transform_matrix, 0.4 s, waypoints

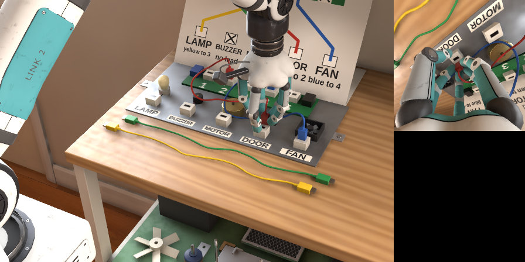R 626 -180 866, 0 -1 -100, 100 -1 0, 30, tips 0 -36 150, 14 -3 149, 10 13 147, -9 13 146, -15 -4 150. Base. Camera -264 -532 1583, 68 39 -62, 47 -88 -4
matrix: 0.005 1.000 -0.001 0.626 1.000 -0.005 -0.006 -0.180 -0.006 -0.001 -1.000 0.866; gripper: 0.030; thumb: 0.000 -0.036 0.150; index: 0.014 -0.003 0.149; middle: 0.010 0.013 0.147; ring: -0.009 0.013 0.146; little: -0.015 -0.004 0.150
base: 0.000 0.000 0.000

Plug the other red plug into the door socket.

matrix: 0.005 1.000 -0.002 0.626 1.000 -0.005 -0.006 -0.180 -0.006 -0.002 -1.000 0.865; gripper: 0.021; thumb: 0.000 -0.023 0.148; index: 0.011 -0.004 0.148; middle: 0.010 0.013 0.146; little: -0.012 -0.004 0.149
